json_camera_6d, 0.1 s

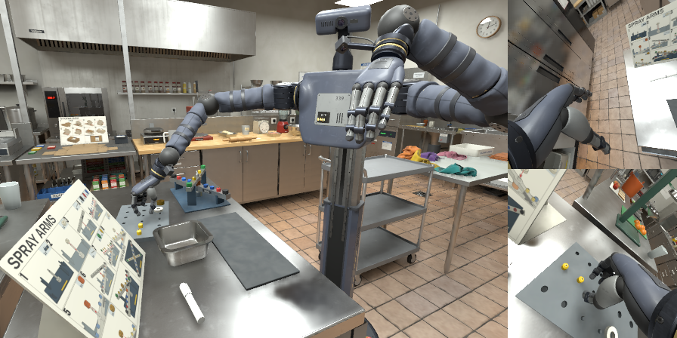R -405 158 1024, -1 97 26, -90 10 -41, 15, tips 15 26 125, 15 68 126, 6 43 74, -10 40 66, -21 39 60. L 205 -71 516, 0 97 26, 60 -21 77, 96, tips 15 12 123, 21 -106 124, 4 -106 125, -13 -107 122, -28 -104 102. Base. Camera 1392, 1 -97 -26
{"right": {"position": [-0.405, 0.158, 1.024], "rotation": [0.425, 0.239, -0.873, -0.905, 0.103, -0.413], "gripper": 0.015, "thumb": [0.015, 0.026, 0.125], "index": [0.015, 0.068, 0.126], "middle": [0.006, 0.043, 0.074], "ring": [-0.010, 0.040, 0.066], "little": [-0.021, 0.039, 0.060]}, "left": {"position": [0.205, -0.071, 0.516], "rotation": [-0.801, -0.159, 0.577, 0.599, -0.205, 0.774], "gripper": 0.096, "thumb": [0.015, 0.012, 0.123], "index": [0.021, -0.106, 0.124], "middle": [0.004, -0.106, 0.125], "ring": [-0.013, -0.107, 0.122], "little": [-0.028, -0.104, 0.102]}, "base": [0.000, 0.000, 0.000]}

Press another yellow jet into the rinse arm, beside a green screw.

{"right": {"position": [-0.414, 0.171, 1.019], "rotation": [0.425, 0.239, -0.873, -0.905, 0.103, -0.413], "gripper": 0.015, "thumb": [0.015, 0.026, 0.125], "index": [0.015, 0.068, 0.126], "middle": [0.006, 0.043, 0.074], "ring": [-0.010, 0.040, 0.065], "little": [-0.021, 0.040, 0.060]}, "left": {"position": [0.205, -0.071, 0.517], "rotation": [-0.801, -0.159, 0.577, 0.599, -0.205, 0.774], "gripper": 0.096, "thumb": [0.015, 0.012, 0.123], "index": [0.021, -0.106, 0.124], "middle": [0.004, -0.106, 0.125], "ring": [-0.013, -0.107, 0.122], "little": [-0.028, -0.104, 0.102]}, "base": [0.000, 0.000, 0.000]}
